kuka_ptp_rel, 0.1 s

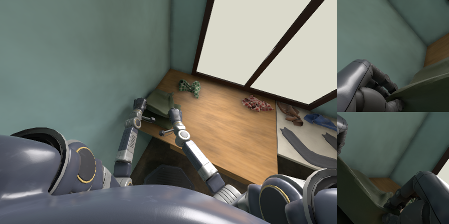R joints 7 0 -46 80 -70 -20 83, 495 52 878, 53 27 -80, 80 16 58, 2, tips 17 36 124, 22 53 126, 4 54 124, -12 47 122, -28 49 109. L joints 29 -4 -21 84 23 -8 -29, 552 243 879, 58 8 -81, -81 -2 -58, 0, tips 19 -38 124, 21 -56 127, 2 -49 126, -13 -47 122, -28 -49 109. Torso joints 692. Base. Head 8 58. Camera 101 10 1538, 52 7 -85, 14 -99 0

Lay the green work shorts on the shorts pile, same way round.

R: PTP_REL {A1 -0.12, A2 -0.49, A3 -0.08, A4 -0.42, A5 -3.03, A6 -0.08, A7 2.91}
R: GRIP(0.0)
L: PTP_REL {A1 -6.20, A2 -0.46, A3 6.05, A4 -0.32, A5 7.68, A6 0.66, A7 -7.08}
